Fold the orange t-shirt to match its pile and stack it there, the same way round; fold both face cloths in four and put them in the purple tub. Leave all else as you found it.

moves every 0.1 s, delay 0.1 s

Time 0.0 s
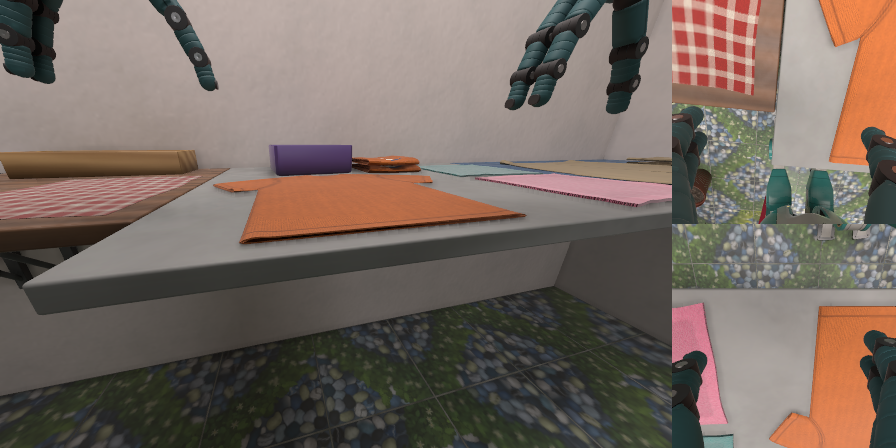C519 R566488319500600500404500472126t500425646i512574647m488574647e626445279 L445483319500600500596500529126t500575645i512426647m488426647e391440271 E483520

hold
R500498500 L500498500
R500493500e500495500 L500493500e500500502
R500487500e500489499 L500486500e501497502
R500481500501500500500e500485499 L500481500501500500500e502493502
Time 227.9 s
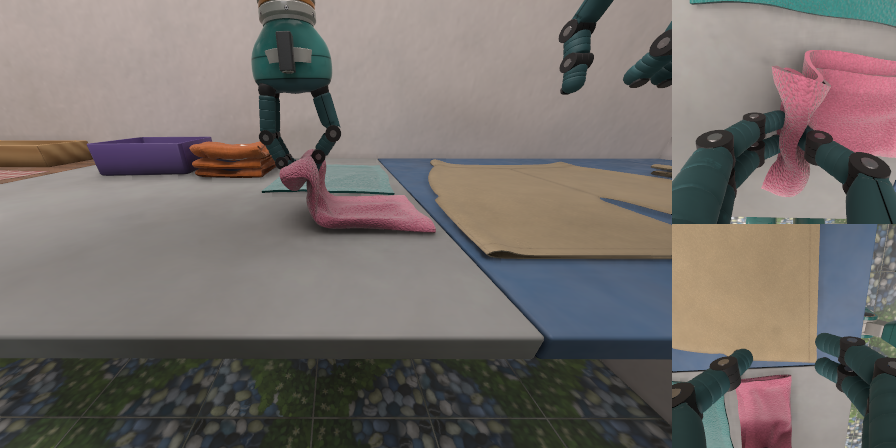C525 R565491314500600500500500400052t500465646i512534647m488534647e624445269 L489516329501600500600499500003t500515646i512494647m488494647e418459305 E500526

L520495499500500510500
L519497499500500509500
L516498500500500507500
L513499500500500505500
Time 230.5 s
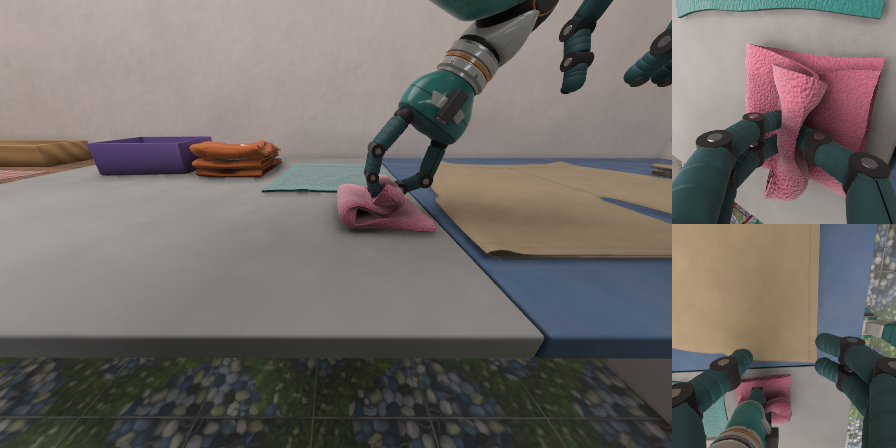C525 R565491314500600500500500400052t500465646i512534647m488534647e624445269 L515524329448585500585552500002t500514645i512494648m488494647e481457298 E500526

L502500500
L504500500
L505500500
L505500500
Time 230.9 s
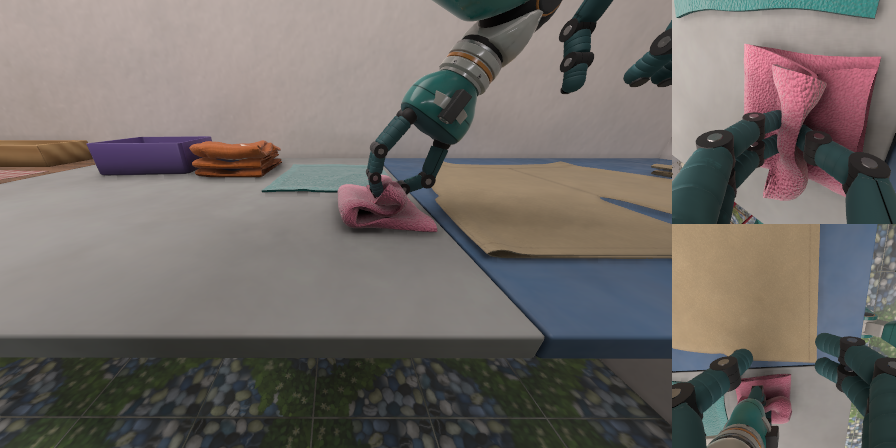C525 R565491314500600500500500400052t500465646i512534647m488534647e624445269 L516524329448585500585552500002t500514645i512494648m488494647e482457297 E500526

hold
L501500500
hold
hold
L501499500499500497500t500475487i500520489m500518490
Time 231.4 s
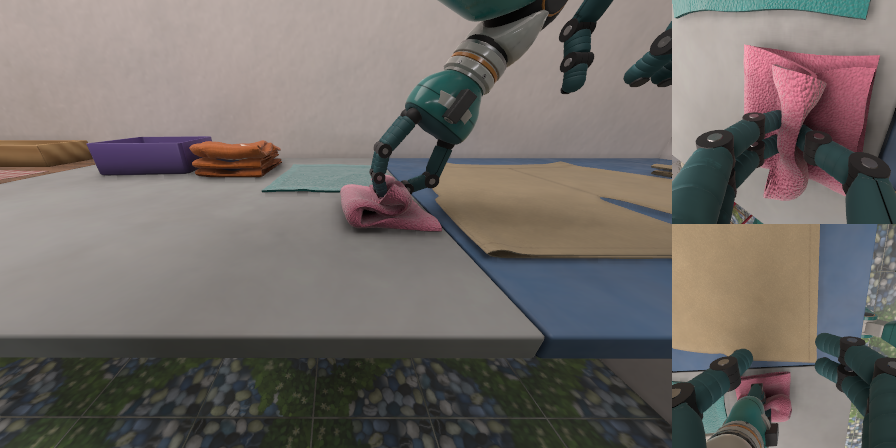C525 R565491314500600500500500400052t500465646i512534647m488534647e624445269 L518524329448585500585552500002t500514645i512494648m488494647e483458296 E500526

L501498500499500493500t500494496i500500496m500499497
L501497500500500492500t500517500i500479499m500478500
L501497500500500492500t500526501i500474500m500473500
L501498500500499492500t500527501i500470500m500470500
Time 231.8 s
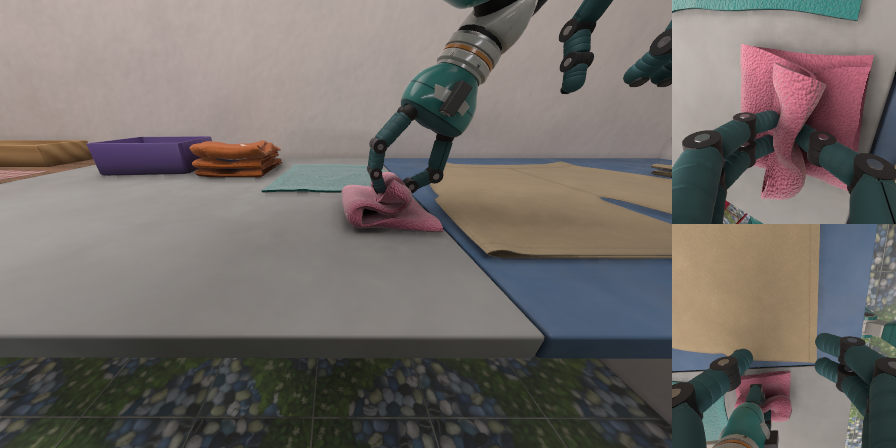C525 R565491314500600500500500400052t500465646i512534647m488534647e624445269 L518523329456590500590544500021t500521645i512483647m488483647e479456299 E500526

L501498500500499492500t500514500i500482499m500483499
L501498500500500491500t500504500i500492500m500493500
L500498500500500491500t500499500i500499500
L500498500500500492500m500501500
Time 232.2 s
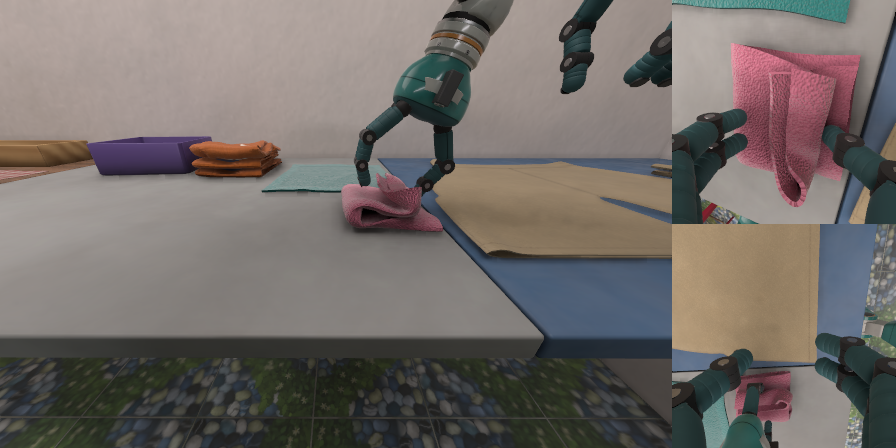C525 R565491314500600500500500400052t500465646i512534647m488534647e624445269 L519522329468595500595532500062t500540645i512461647m488461647e471453302 E500526

L500498500500500492500
L501498500499500491500
L500498500499500490500
L500499500500500490500
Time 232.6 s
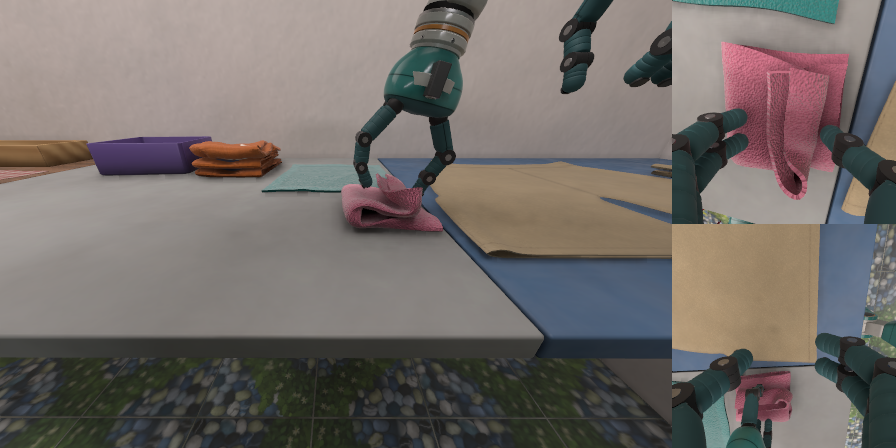C525 R565491314500600500500500400052t500465646i512534647m488534647e624445269 L519521329481598499598519500061t500539645i512462647m488462646e463452304 E500526

L500499501500500491500
L500499501500500491500
L500499500500500491500
L500499500500500491500
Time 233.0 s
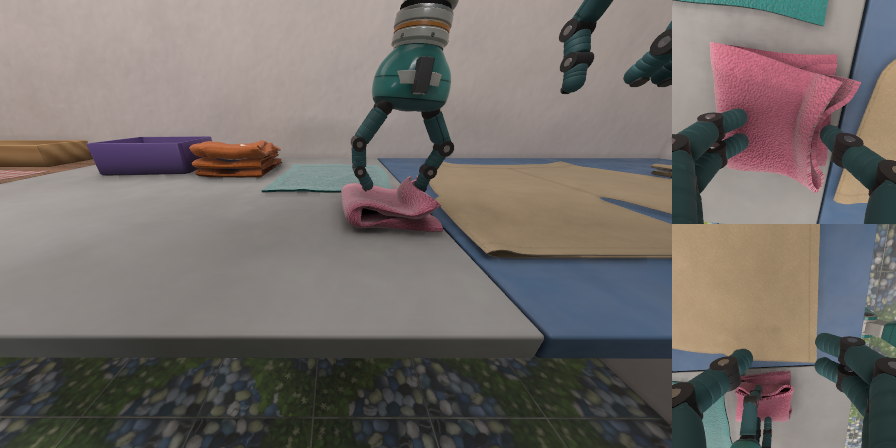C525 R565491314500600500500500400052t500465646i512534647m488534647e624445269 L520521329495600500600505500061t500539645i512462647m488462646e454452306 E500526

L500499500500500491500
hold
hold
hold
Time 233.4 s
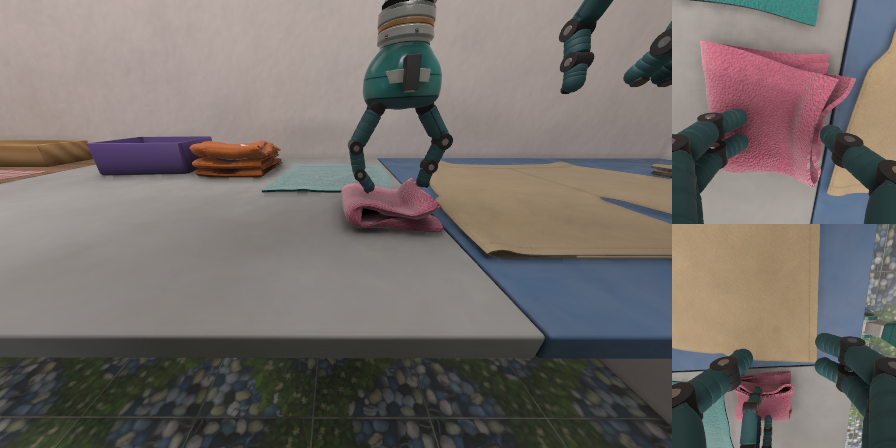C525 R565491314500600500500500400052t500465646i512534647m488534647e624445269 L520521329505600500600495500061t500539645i512462647m488462646e447453307 E500526

Lt500499500i500501500m500501500
L502496500500500499500t500495500i500505500m500505500
L503492500
L503489501500500498500t500495500i500505500m500505500
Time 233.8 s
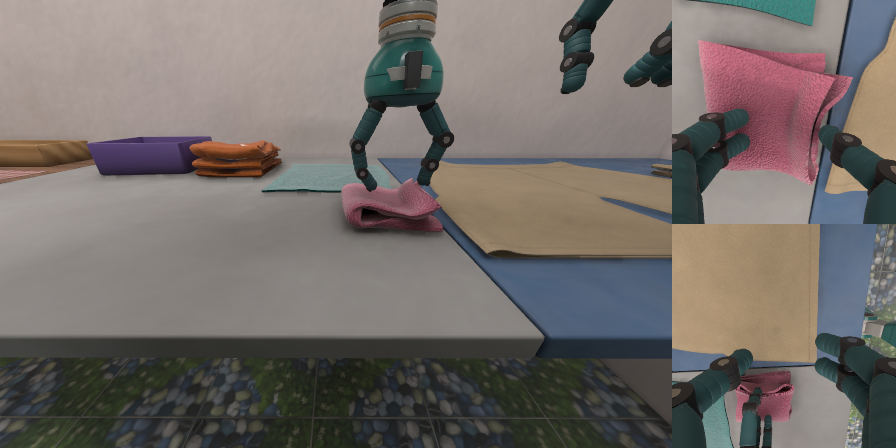C525 R565491314500600500500500400052t500465646i512534647m488534647e624445269 L521519329506600500600494500056t500537646i512464647m488464647e447453307 E500526

L503487501t500493499i500506499m500505499
L500487500500499498500t500498500i500502500m500502500
L496487500
L489488500500500499500
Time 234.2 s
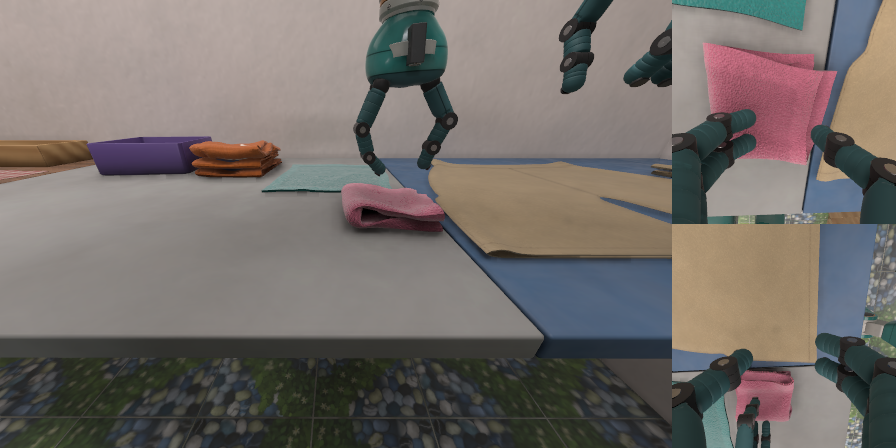C525 R565491314500600500500500400052t500465646i512534647m488534647e624445269 L521514329508600500600492501046t500532645i512469647m488469646e446450307 E500526

L482489500500500499500t500501500
L480492500500500499500
L481496500500500499500
L483501500
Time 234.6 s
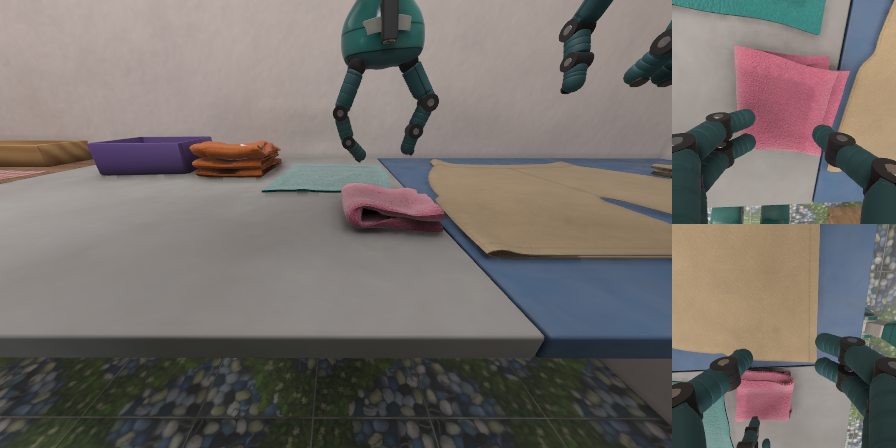C525 R565491314500600500500500400052t500465646i512534647m488534647e624445269 L514510329510600500600490501047t500533645i512468647m488468646e439448307 E500526

L485504500e485498498
L487506500
L491505500
L495504500
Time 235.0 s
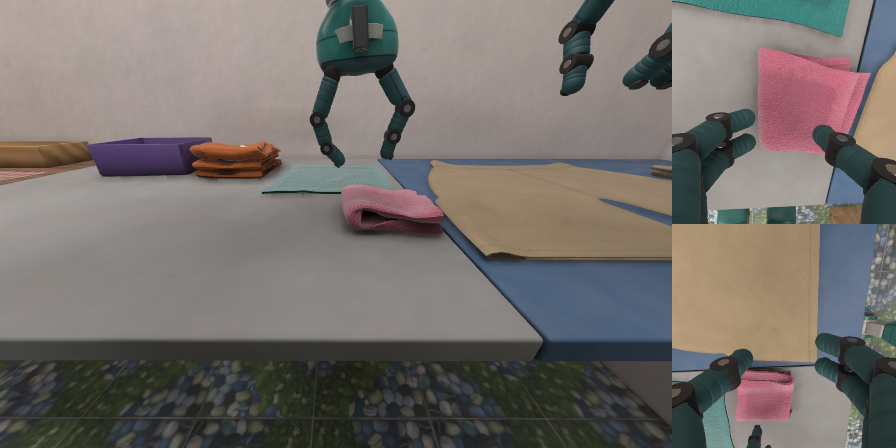C525 R565491314500600500500500400052t500465646i512534647m488534647e624445269 L508512329510599500599490501048t500533645i512468647m488468646e432448306 E500526

hold
hold
L499503500500500499500
L498506499500500498500
L497509499500501498500
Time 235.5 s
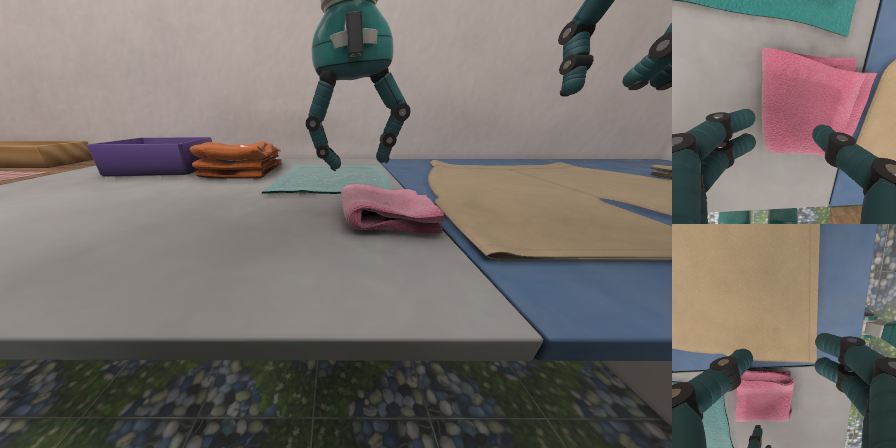C525 R565491314500600500500500400052t500465646i512534647m488534647e624445269 L507513329511599500599489501048t500533645i512468647m488468646e430449306 E500526

L497511499500501497500
L497513499500500497500
L497514500500500497500
L498515500500500497500
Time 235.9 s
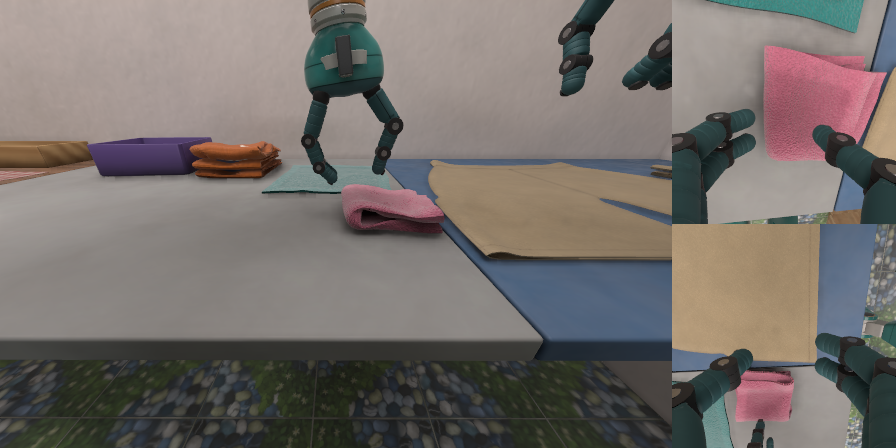C525 R565491314500600500500500400052t500465646i512534647m488534647e624445269 L506518329515599500599485500048t500533645i512468647m488468646e427452306 E500526

L499516500500500497500
L499515500500500498500
L500514500
L500511500500500499500
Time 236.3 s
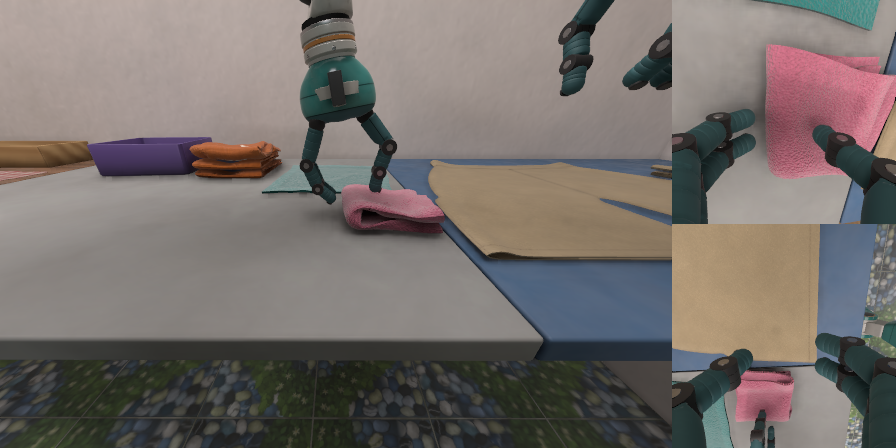C525 R565491314500600500500500400052t500465646i512534647m488534647e624445269 L505524329519598500598481500048t500533645i512468647m488468646e424457306 E500526

L501508500
L500505500
hold
hold
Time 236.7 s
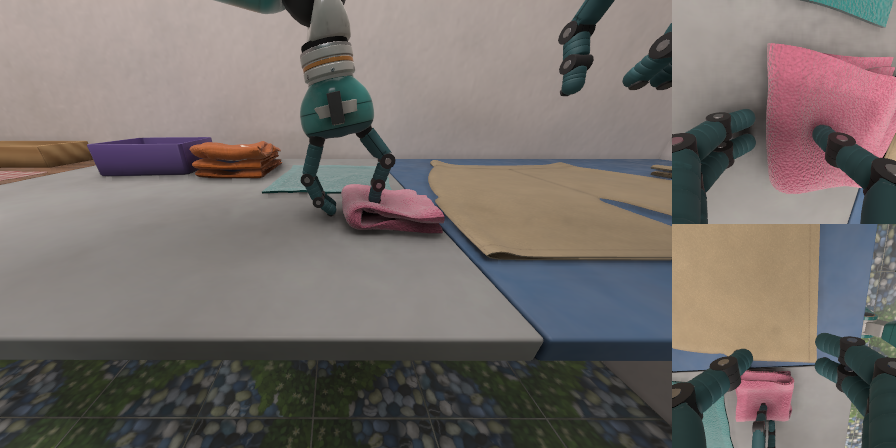C525 R565491314500600500500500400052t500465646i512534647m488534647e624445269 L505528329520598500598480500047t500533645i512468647m488468646e424459306 E500526

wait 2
L500501500
L500502500t500501500
L501502500
L501502500
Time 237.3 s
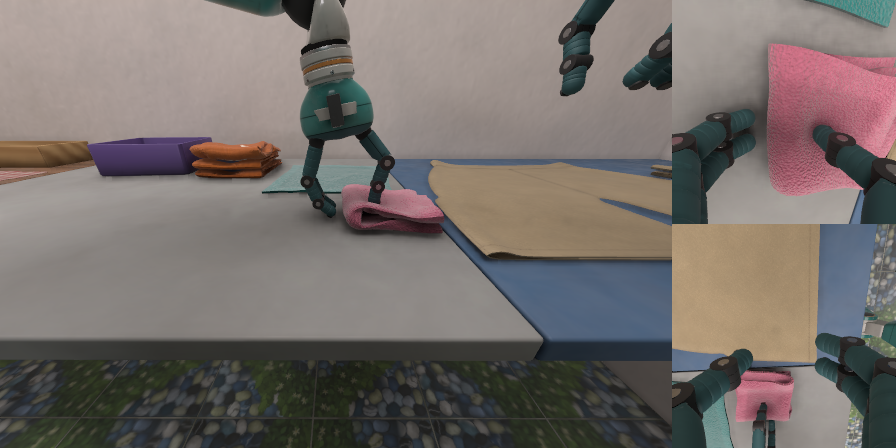C525 R565491314500600500500500400052t500465646i512534647m488534647e624445269 L505529329520598500598480500048t500533645i512468647m488468646e424459306 E500526

hold
hold
hold
L500501500500500499500t500496500i500505500m500505500
L501501500
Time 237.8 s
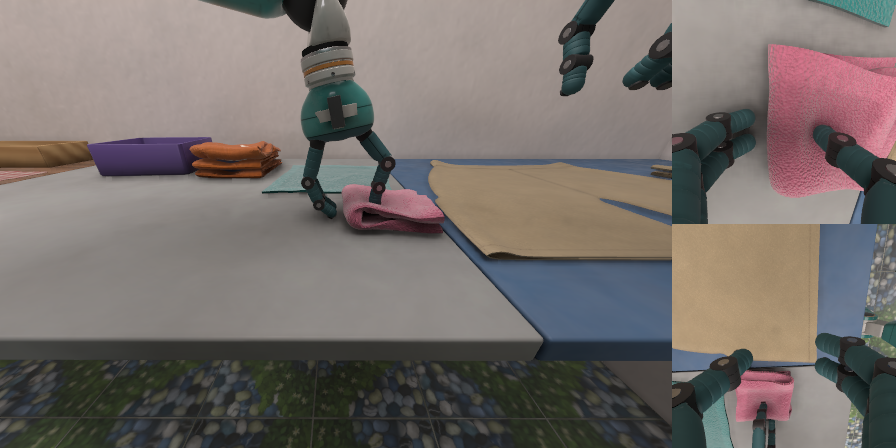C525 R565491314500600500500500400052t500465646i512534647m488534647e624445269 L505529329520598500598480500048t500533645i512468647m488468646e424459306 E500526

L502501500500500498500t500496500i500505500m500505500
L502501500500500498500t500495500i500505500m500505500
L501501500500500498500t500496500i500505500m500505500
L501501500500500498500t500496500i500505500m500505500
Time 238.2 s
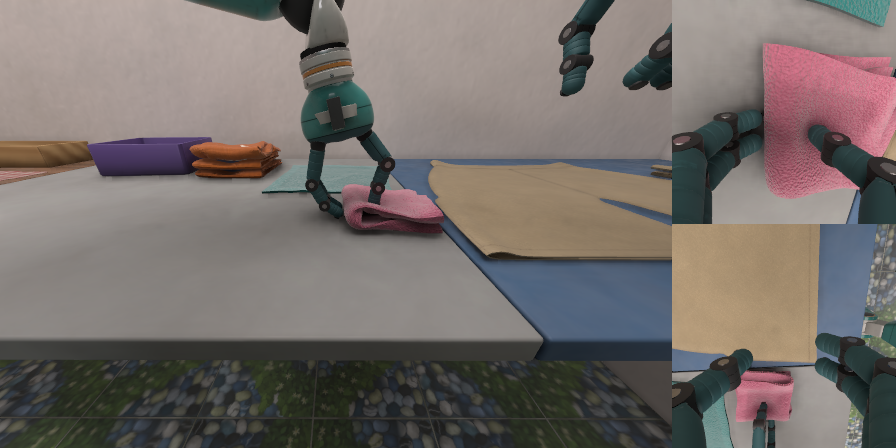C525 R565491314500600500500500400052t500465646i512534647m488534647e624445269 L506529329523597500597477500036t500528645i512475647m488475646e423460306 E500526

L501501500500500498500t500495500i500505500m500505500
L501502500500500498500i500505500m500505500
L501502500500500498500t500495500i500505500m500505500
L501501500500500498500t500495500i500506500m500505500
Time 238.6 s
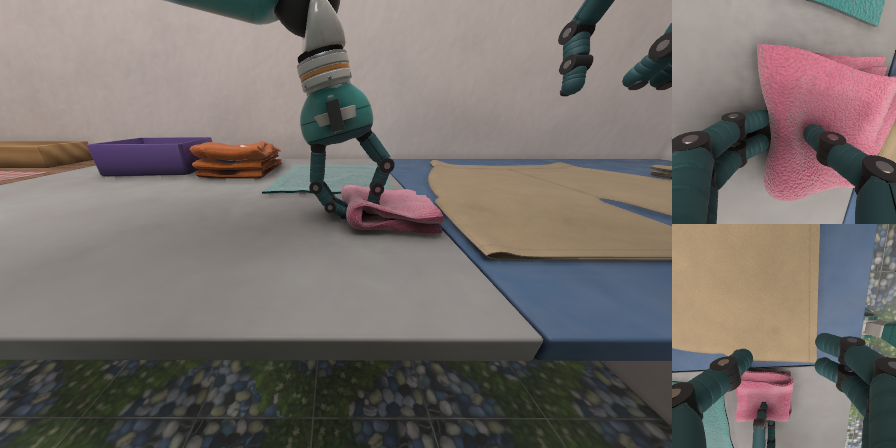C525 R565491314500600500500500400052t500465646i512534647m488534647e624445269 L507529329526597500597474500027t500525646i512480647m488480647e422461306 E500526

L501501500500500498500t500495500i500506500m500505500
L502501501500500498500t500494500i500506500m500505500
L502501501500500498500t500494500i500506500m500505500
L501502500500500498500t500493500i500506500m500505500
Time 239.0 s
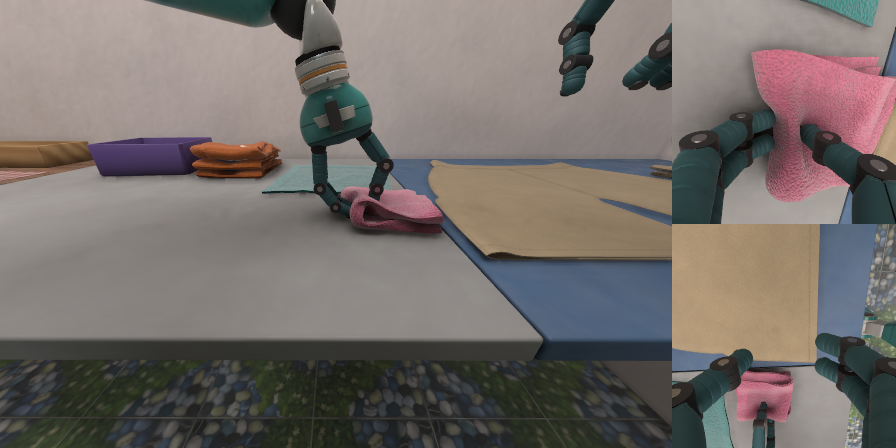C525 R565491314500600500500500400052t500465646i512534647m488534647e624445269 L507529329529596500596471500019t500521646i512486647m488485647e421462306 E500526

L501502500500500498500t500498499i500507499m500506500
L502501500500500498500i500508499m500506500
Li500508499m500507499
Li500507499m500508499
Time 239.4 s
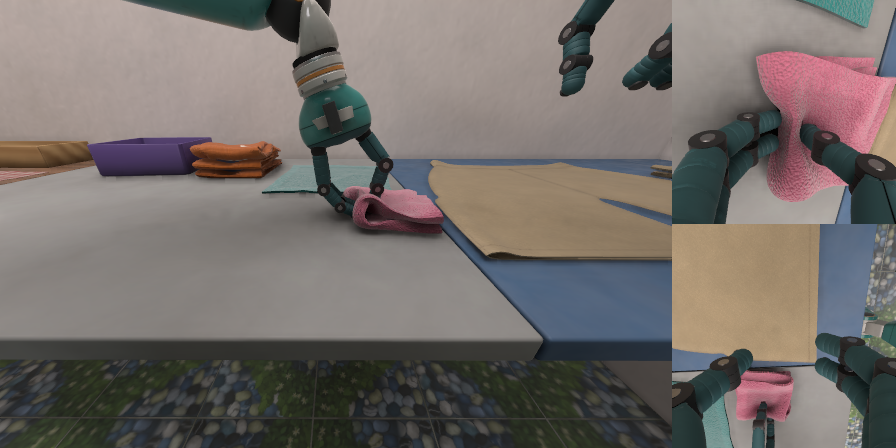C525 R565491314500600500500500400052t500465646i512534647m488534647e624445269 L508529329532595500595468500014t500521646i512491648m488489648e420463305 E500526

Li500507499m500507499
Lt500498499i500507499m500507499
L501502500500500500500t500497499i500503499m500503499
Lt500485495i500510495m500510495
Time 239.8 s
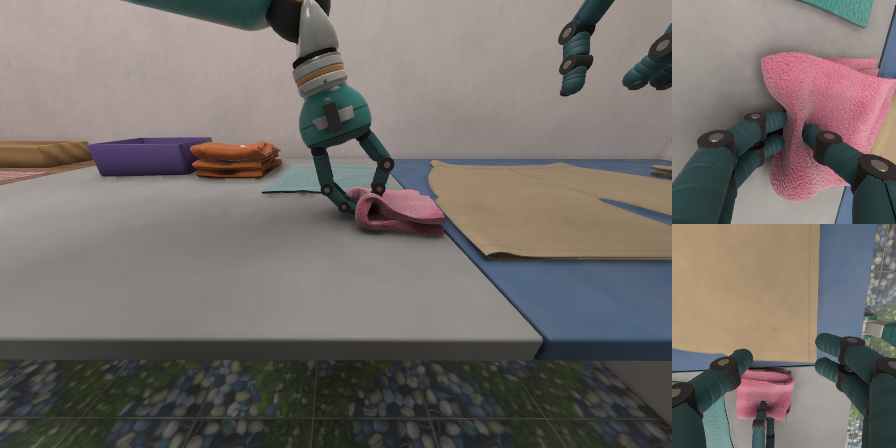C525 R565491314500600500500500400052t500465646i512534647m488534647e624445269 L508529329532595500595468500012t500523646i512495648m488494648e420463305 E500526

L500501500t500474489i500518490m500518490
Lt500468484i500523486m500523486
hold
hold
L502493500m500521488
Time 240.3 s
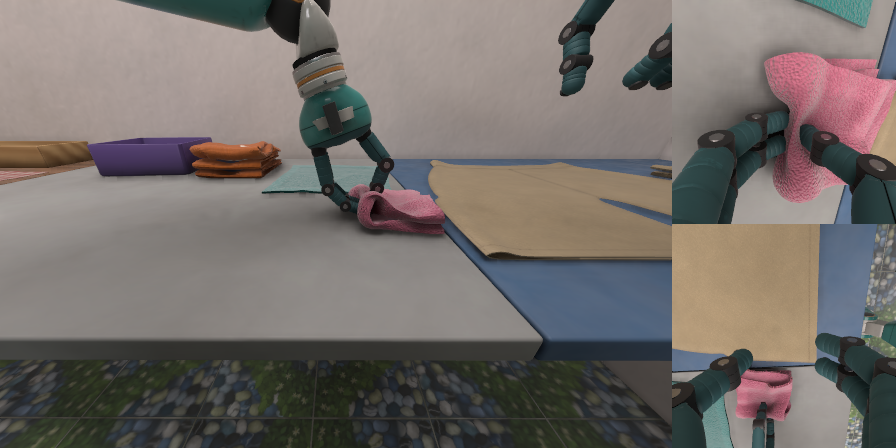C525 R565491314500600500500500400052t500465646i512534647m488534647e624445269 L508529329533595500595467500006t500519645i512497646m488496646e420463305 E500526

L503486500500500501500
L504480500500500502500
L504477500i500522488
L504473501500500502500
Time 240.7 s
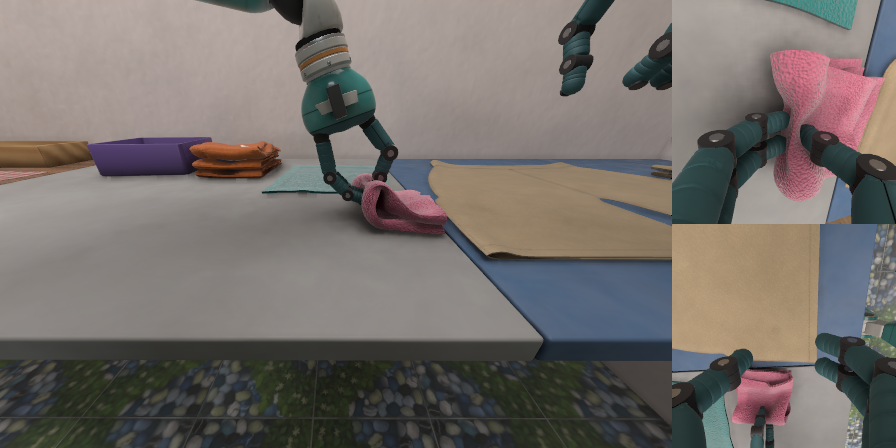C525 R565491314500600500500500400052t500465646i512534647m488534647e624445269 L509524329531595500595469500005t500519645i512497646m488497646e421460306 E500526

L502471502500500503500
L500468503500500504500
L498465503499500504500
L496463504500500505500
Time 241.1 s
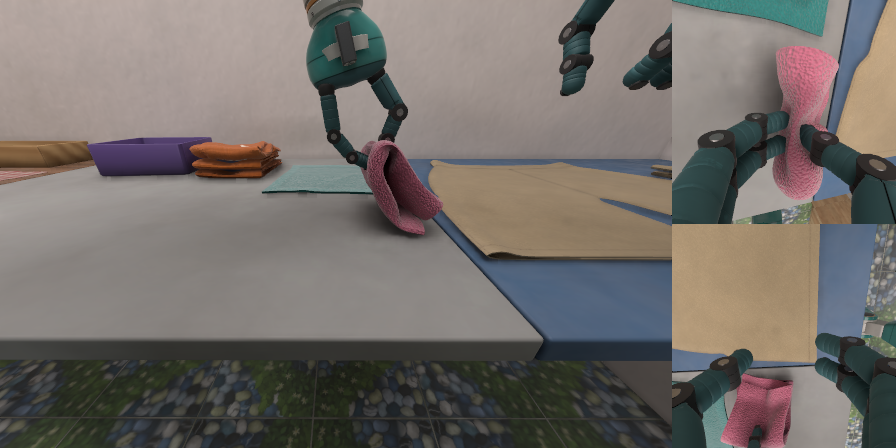C525 R565491314500600500500500400052t500465646i512534647m488534647e624445269 L510512330527596500596473500005t500519645i512497646m488497646e424453306 E500526

L494465505500500506500
L490469506500500505500
L485473507500500504500t500472486
L475476509500500504500
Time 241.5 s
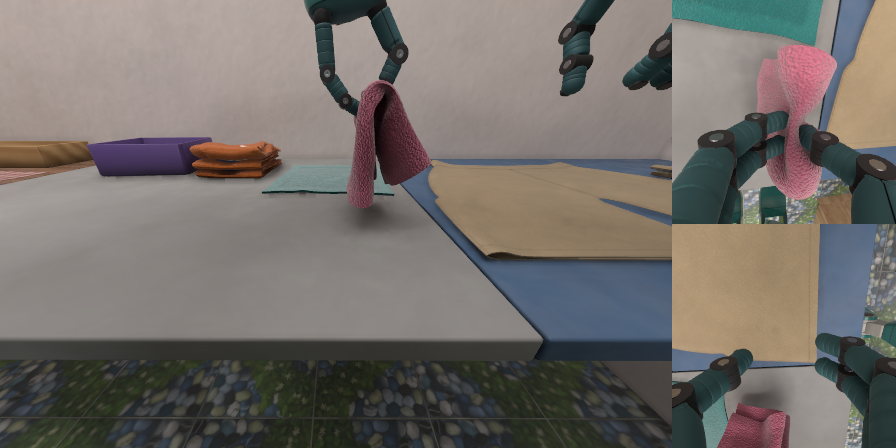C525 R565491314500600500500500400052t500465646i512534647m488534647e624445269 L507496332520598500598480500005t500519645i512496647m488496646e427444305 E500526

L465478510500500504500e482487492
L457481510500500503500e475489490
L452482511500500503500e472490488
L451486511499500504500
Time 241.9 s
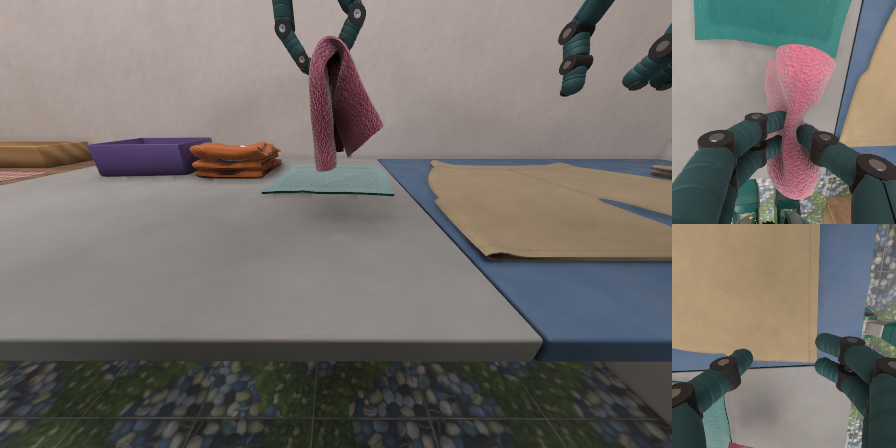C525 R565491314500600500500500400052t500465646i512534647m488534647e624445269 L492486336515599500599485501005t500518645i512496647m488496646e419439301 E500526

L452489511499500504500
L457493510500498502500i500523487
L461495509500495501500
L463496509499494501500
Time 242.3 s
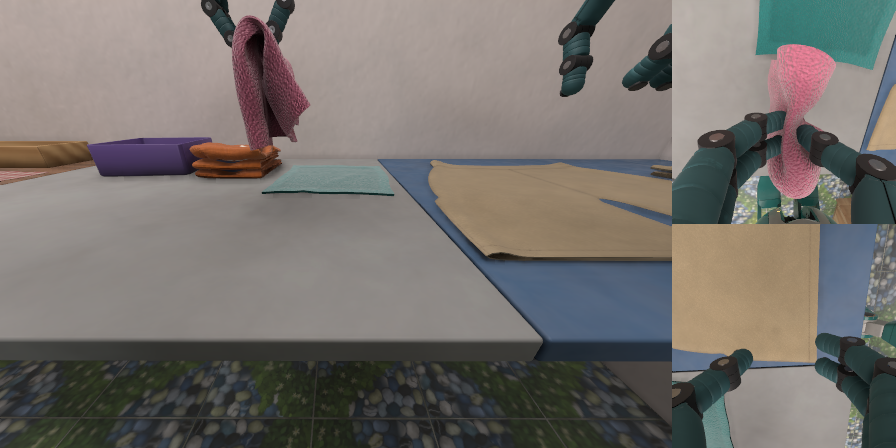C525 R565491314500600500500500400052t500465646i512534647m488534647e624445269 L471481341511599500599489502005t500518644i512496647m488496646e408438296 E500526

L464496509499494501500
L466497509500494500500
L468498508500494500500
L471498507499494501500
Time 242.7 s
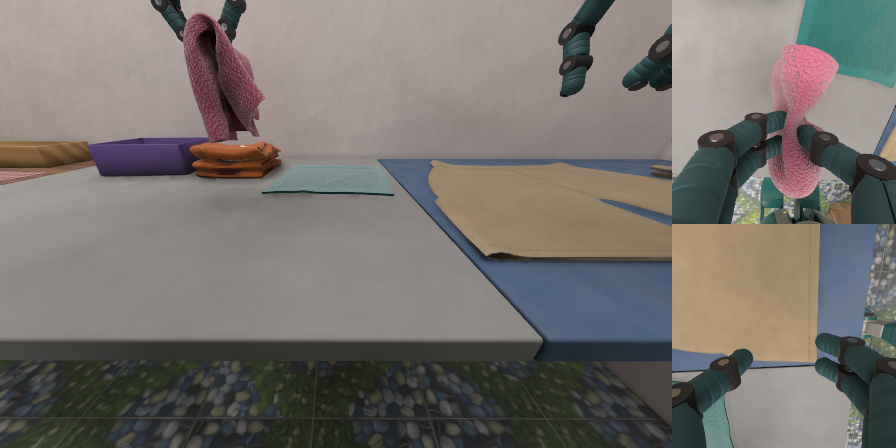C525 R565491314500600500500500400052t500465646i512534647m488534647e624445269 L455480345510599500599490511005t500518644i512496647m488496646e400438292 E500526

L474498507499494501500
L477499506500495500500
L478499505500496500500
L481499505500497500500e495497495
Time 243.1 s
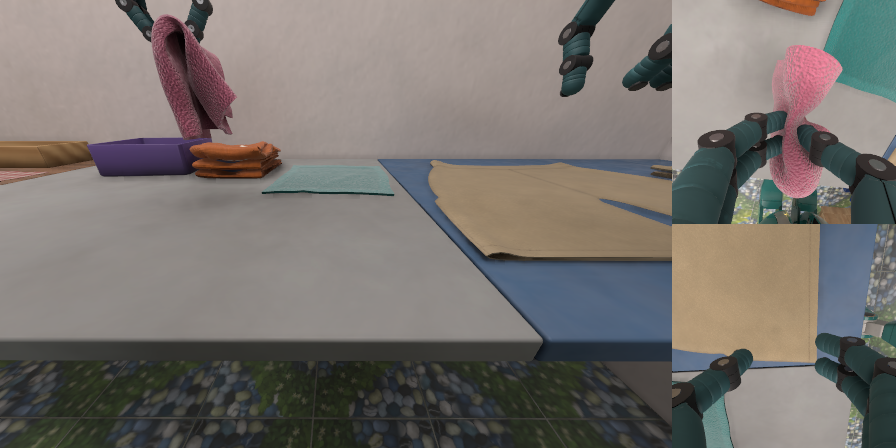C525 R565491314500600500500500400052t500465646i512534647m488534647e624445269 L443479348510600500598490519005t500518644i512496647m488496646e396439289 E500526

L485500504499497500500
L492500502
L498500501500499501500
L500500500
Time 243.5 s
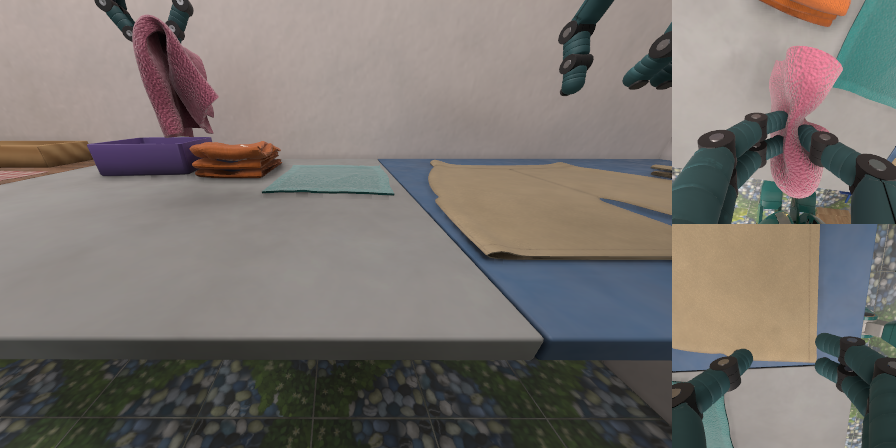C525 R565491314500600500500500400052t500465646i512534647m488534647e624445269 L437479349510600500597490523005t500518644i512496647m488496646e394438288 E500526

hold
hold
hold
hold
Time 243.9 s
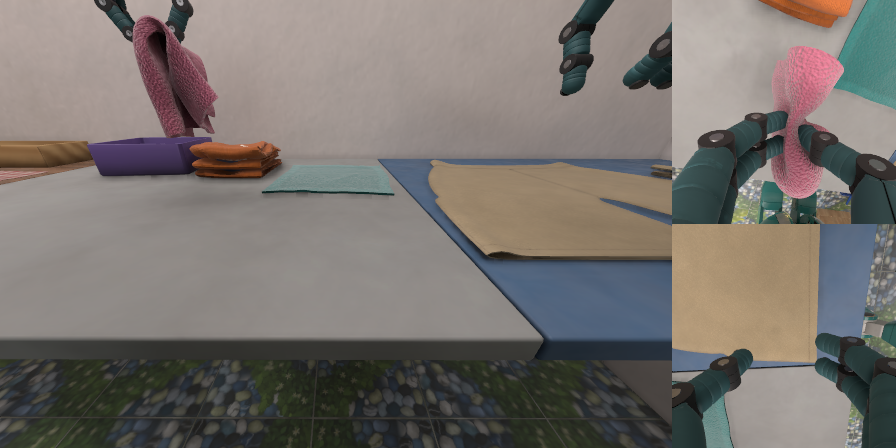C525 R565491314500600500500500400052t500465646i512534647m488534647e624445269 L437479349509600500597491523005t500518644i512496647m488496646e394438288 E500526

hold
hold
hold
hold
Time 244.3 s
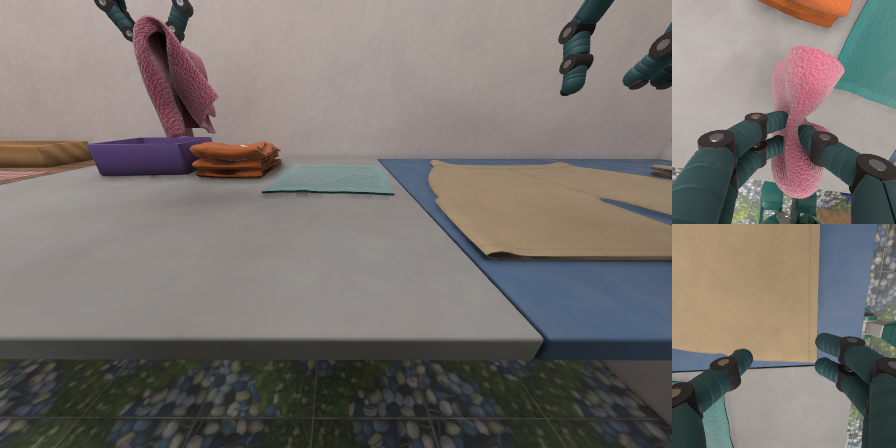C525 R565491314500600500500500400052t500465646i512534647m488534647e624445269 L437479349509600500597491523005t500518644i512496647m488496646e394438288 E500526

hold
hold
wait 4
B501502497
B505507491
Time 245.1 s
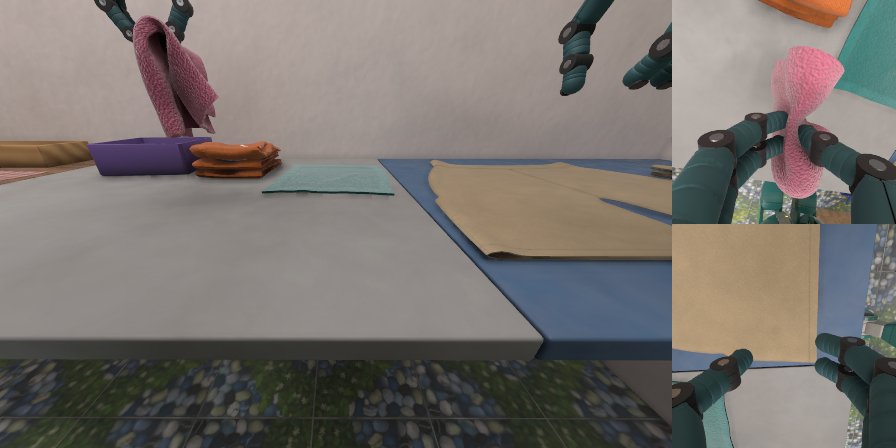C525 R565491314500600500500500400052t500465646i512534647m488534647e624445269 L437479349509600500597491523005t500518644i512496647m488496646e394438288 E500526

B509514482
B514521473
B518527466
B520530462
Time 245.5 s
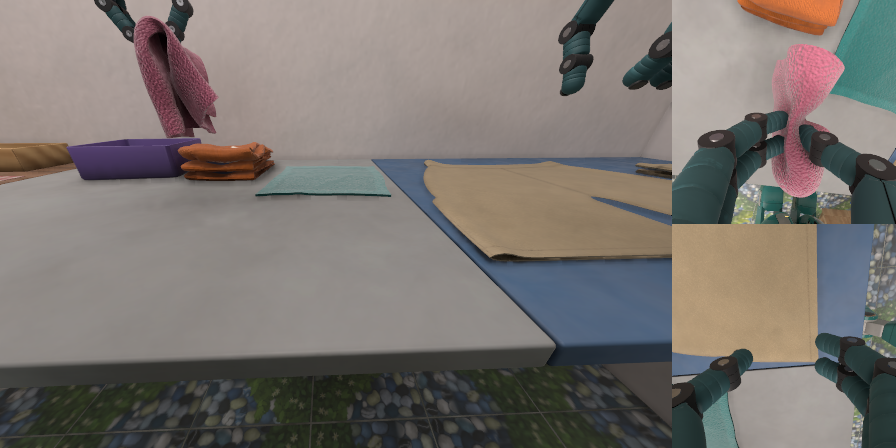C525 R565491314500600500500500400052t500465646i512534647m488534647e624445269 L437479349509600500597491523005t500518644i512496647m488496646e394438288 E500526

L500501501500500499500 B521531459
B522531459
L500500500 B521530461
B519528464
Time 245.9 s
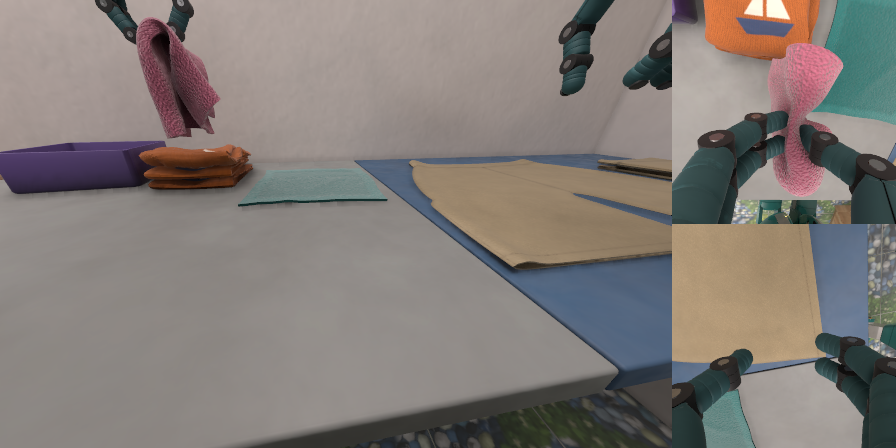C525 R565491314500600500500500400052t500465646i512534647m488534647e624445269 L437479349510600500597491523005t500518644i512496647m488496646e394438288 E500526

B516524469
B512518476
B507511485
hold
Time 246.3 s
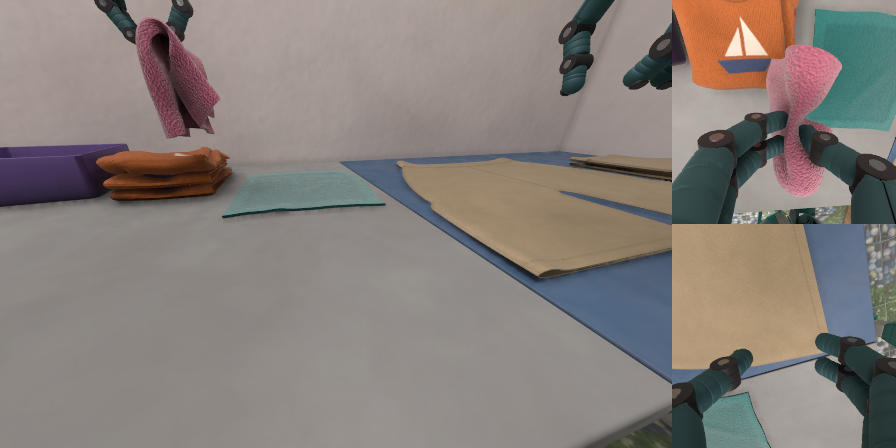C525 R565491314500600500500500400052t500465646i512534647m488534647e624445269 L437479349510600500597490523005t500518644i512496647m488497646e394438289 E500526

hold
hold
hold
hold
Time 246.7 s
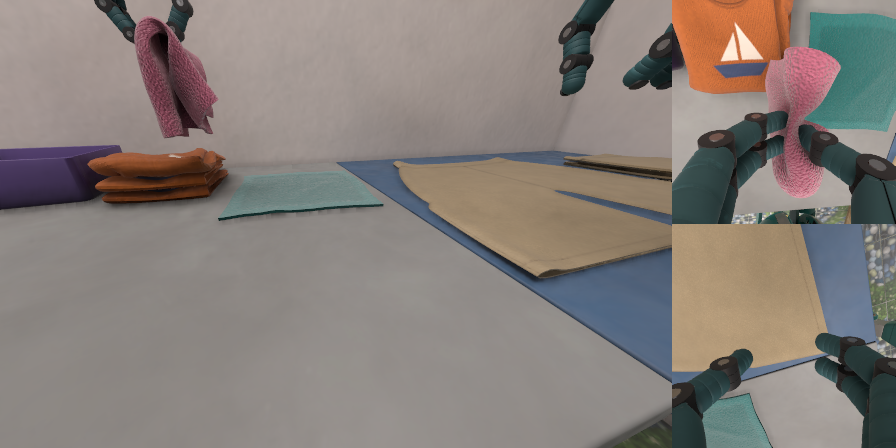C525 R565491314500600500500500400052t500465646i512534647m488534647e624445269 L437479349510600500597491523005t500518644i512496647m488497646e394438288 E500526

hold
E505498
E526492
E558481
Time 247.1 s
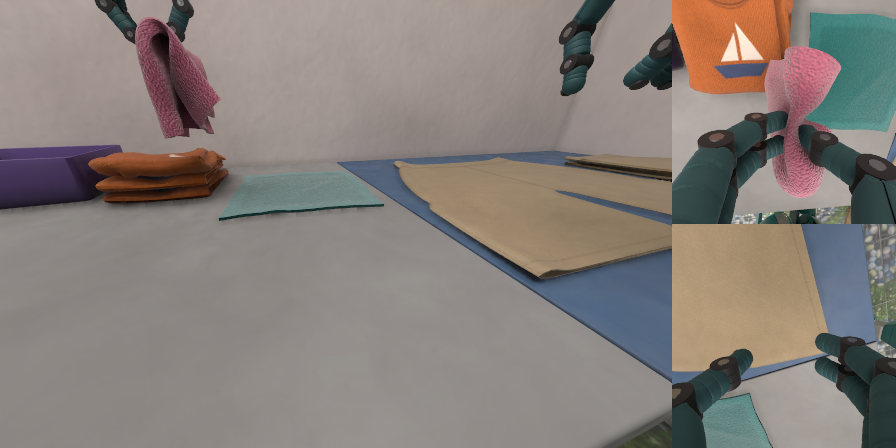C525 R565491313500600500499500400052t500465646i512534647m488534647e624445269 L438479350510600500597490523005t500518644i512496647m488497646e394438288 E500526

E589471
E607465
E605466
E583473
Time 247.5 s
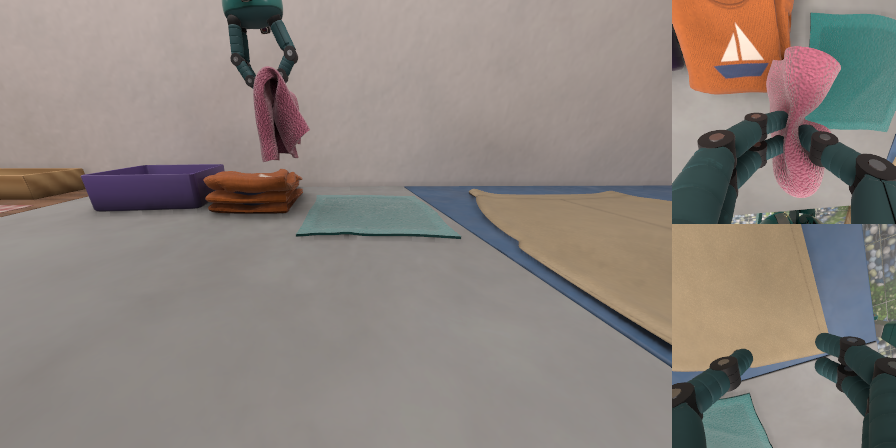C519 R588494288500600500468500405052t500465646i512534647m488534647e631447227 L479481363509600497599490491005t500518644i512496647m488497646e418440318 E519520

E550484
hold
hold
hold
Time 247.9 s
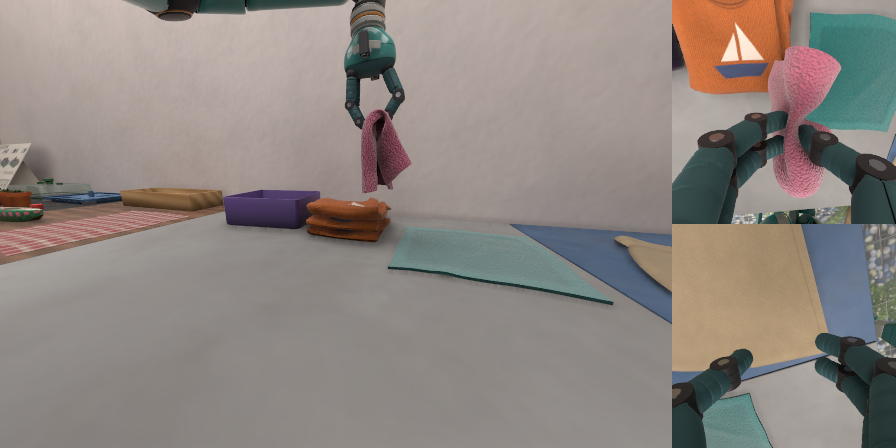C514 R602496261500600500442500418052t500465646i512534647m488534647e625449190 L518483363508600494593490464005t500518644i512496647m488497646e447443337 E535514

hold
hold
hold
hold
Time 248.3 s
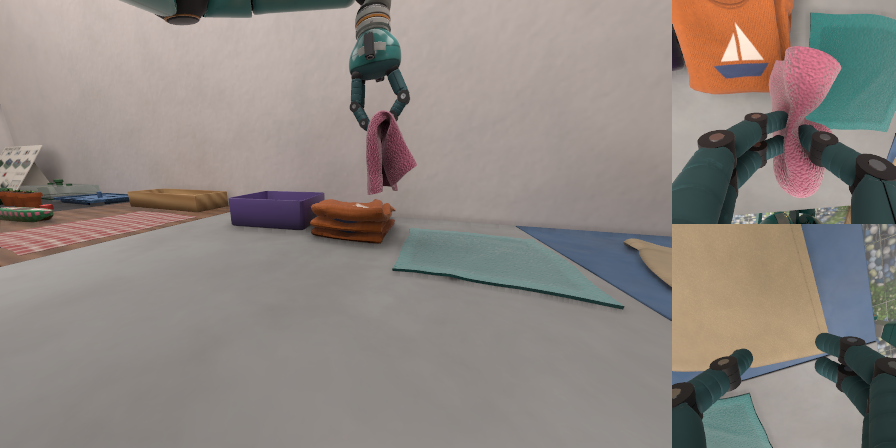C514 R602496260500600500442500419052t500465646i512534647m488534647e625449189 L519483363508600494592490463005t500518644i512496647m488497646e448443338 E536514

hold
hold
hold
hold
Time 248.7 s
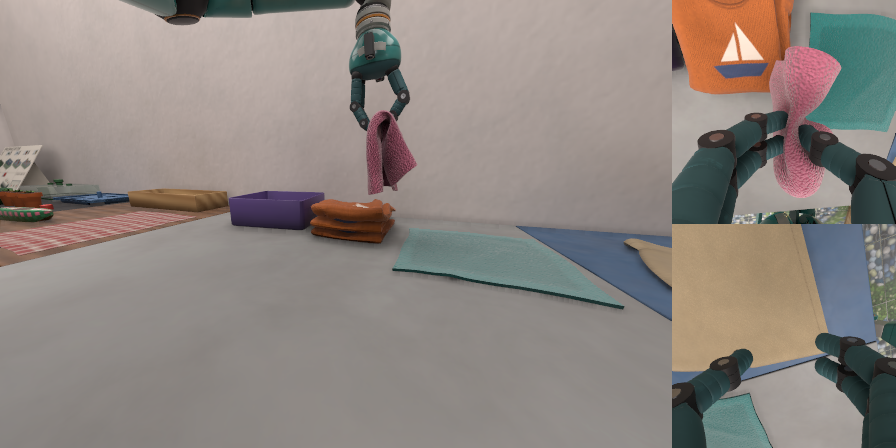C514 R602496260500600500442500419052t500465646i512534647m488534647e625449189 L519483363508600494592490463005t500518644i512496647m488497646e448443338 E536514

hold
hold
hold
hold
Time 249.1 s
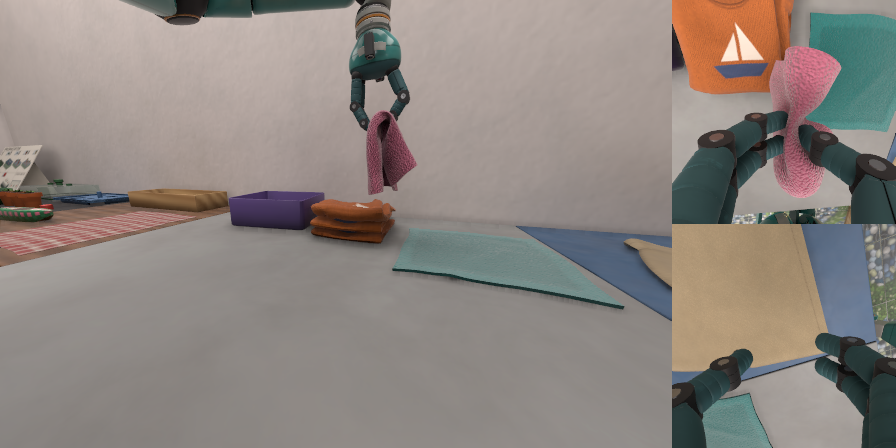C514 R602496260500600500442500419052t500465646i512534647m488534647e625449189 L519483363508600494592490463005t500518644i512496647m488497646e448443338 E536514

hold
L496499503500500499500
L491498507501499497500
L487497510501498496500
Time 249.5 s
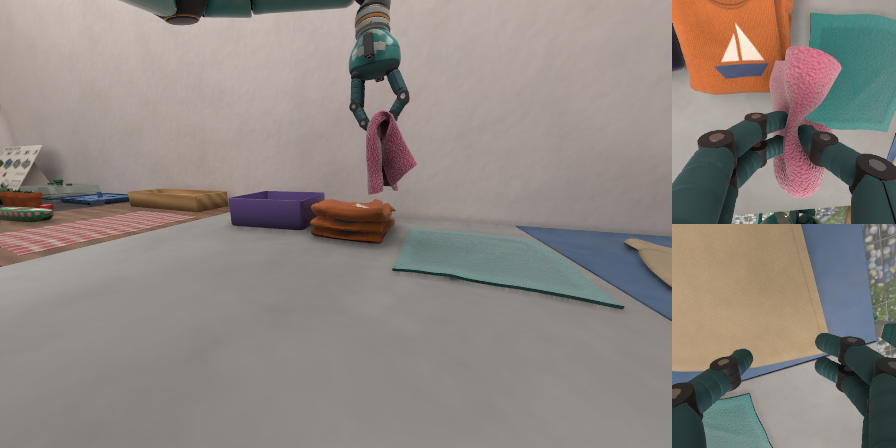C514 R602496260500600500442500419052t500465646i512534647m488534647e625449189 L518483363508599494592490463005t500518644i512496647m488497646e447443338 E536514

L484496512501498496500
L483496513501498496500
L481497515501498495500
L479498516501498494500
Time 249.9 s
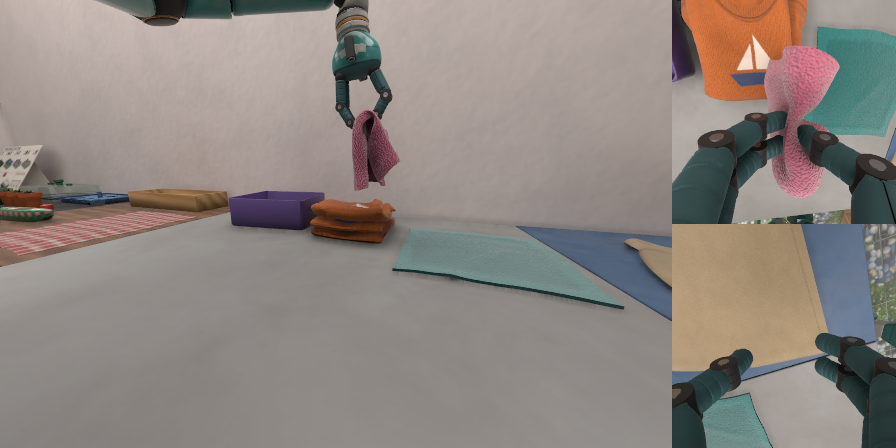C514 R602496260500600500442500419052t500465646i512534647m488534647e625449189 L512482368515599496593485466005t500518645i512496647m488497646e440443337 E536514

L478498518501497494500
L477498519501497494500
L475499520502497493500
L474499521502497493500
